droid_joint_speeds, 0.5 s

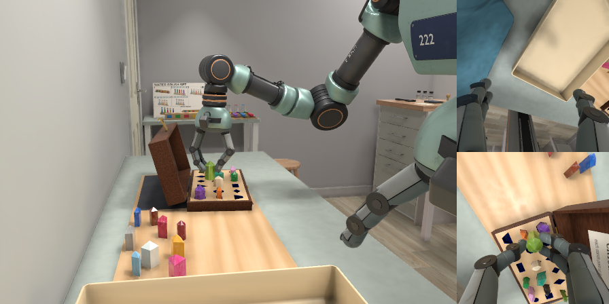R joints 9 35 107 37 -109 33, 455 -382 119, 6 1 -100, 92 -38 5, 17, tips 0 -17 145, 12 18 147, -12 16 146. L joints 0 48 130 68 -107 156, 363 281 189, 0 -26 -97, 50 -84 22, 126, tips 0 75 145, 12 -74 147, -12 -74 147. Torso joints 763. Base. Camera 566 505 348, -17 -96 -21, -99 17 0

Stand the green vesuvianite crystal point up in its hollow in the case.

[-0.19, 0.23, -0.14, 0.17, 0.24, 0.14, 0.99, 0.000, -0.004, 0.003, 0.000, 0.003, 0.001, 0.000, 0.004, 0.002, 0.00, 0.00, 0.00, 0.00, 0.00, 0.00, 0.00, 0.000, 0.000, 0.000, 0.000, 0.000, 0.000, 0.000, 0.000, 0.000, 0.000, 0.000, 0.000, 0.000]
